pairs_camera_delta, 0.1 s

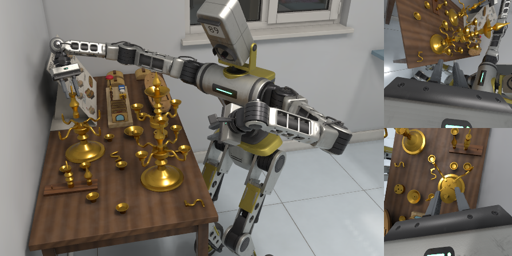R -498 -139 1652, 28 96 7, -84 28 -47, 33. L 63 13 1202, -50 22 84, 14 -93 34, 24. Base. Camera 1743, -1 -87 -50

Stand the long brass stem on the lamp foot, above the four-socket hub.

R: position x=+8 y=+5 z=-9 rotation rx=-0.1 ry=+0.0 rz=+0.0 grip=-10 | L: position x=+0 y=+0 z=+0 rotation rx=+0.0 ry=-0.1 rz=-0.1 | base forward=+0 left=+0 turn_left=+0.0
